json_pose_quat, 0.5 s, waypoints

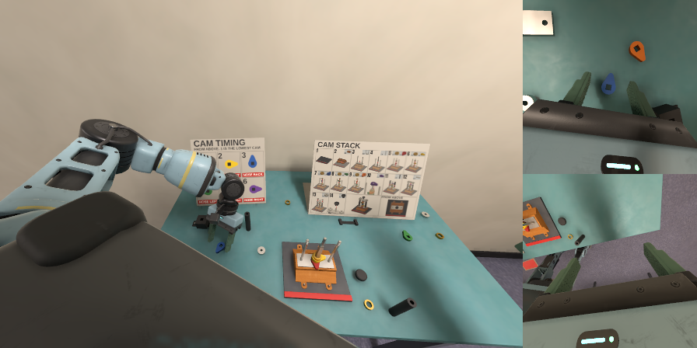R 446 -344 316, 1 1 -100, 42 -91 -1, 109. L 293 303 37, -50 1 -87, 3 100 -1, 63. Base. Camera 94 39 597, 68 35 -65, 46 -89 0
{"right": {"position": [0.446, -0.344, 0.316], "rotation": [0.006, -0.977, -0.212, -0.005], "gripper": 0.109}, "left": {"position": [0.293, 0.303, 0.037], "rotation": [0.258, -0.016, -0.966, -0.001], "gripper": 0.063}, "base": [0.000, 0.000, 0.000]}

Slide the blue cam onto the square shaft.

{"left": {"position": [0.296, 0.304, 0.019], "rotation": [0.258, -0.012, -0.966, 0.000], "gripper": 0.038}}
